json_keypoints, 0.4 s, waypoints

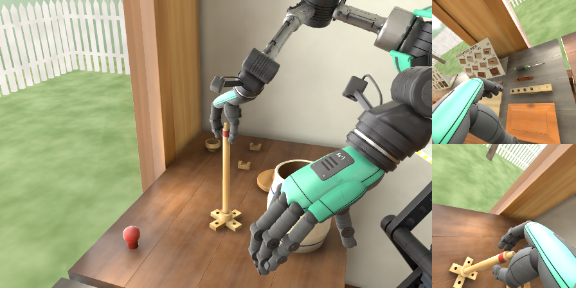R 533 -235 265, -1 -1 -100, 43 -90 1, 30, tips 15 24 124, 23 69 125, 6 70 125, -10 41 61, -21 39 58. L 539 280 340, 0 0 -100, -100 0 0, 96, tips 15 12 123, 21 -106 124, 4 -106 125, -13 -107 122, -28 -104 102. Base. Camera 710 626 652, -16 -89 -42, -98 18 -1
{"right": {"points": [533.4, -233.2, 384.5, 521.6, -211.8, 264.3, 543.4, -257.4, 264.7], "thumb": [15.4, 24.0, 123.8], "index": [23.4, 69.0, 125.4], "middle": [5.9, 70.0, 125.2], "ring": [-9.9, 40.8, 61.4], "little": [-21.4, 39.2, 57.5]}, "left": {"points": [539.0, 279.9, 460.0, 480.8, 279.7, 340.1, 596.8, 279.7, 340.0], "thumb": [15.1, 12.0, 123.1], "index": [21.1, -105.7, 124.2], "middle": [4.0, -106.2, 125.3], "ring": [-12.5, -106.9, 121.5], "little": [-28.1, -104.4, 102.2]}, "base": [0.0, 0.0, 0.000]}

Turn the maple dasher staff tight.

{"right": {"points": [533.2, -232.8, 383.4, 507.4, -228.9, 263.6, 557.3, -238.1, 263.3], "thumb": [15.5, 24.6, 123.9], "index": [23.4, 69.2, 125.5], "middle": [5.8, 69.6, 125.2], "ring": [-9.9, 40.8, 64.9], "little": [-21.1, 39.1, 59.1]}, "left": {"points": [539.1, 279.8, 459.5, 481.0, 279.7, 339.6, 597.0, 279.8, 339.5]}, "base": [0.1, 0.2, 0.000]}
